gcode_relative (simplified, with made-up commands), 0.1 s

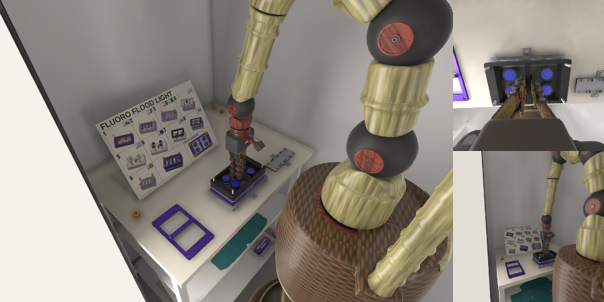R 386 -138 79, -1 0 -100, -33 -94 0, 11. Base. Camera 166 514 775, 29 -70 -66, -93 -38 0

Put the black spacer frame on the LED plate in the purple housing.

G91 G1 X0.0 Y0.0 Z0.0 A0.0 B0.0 C0.0 S7.1
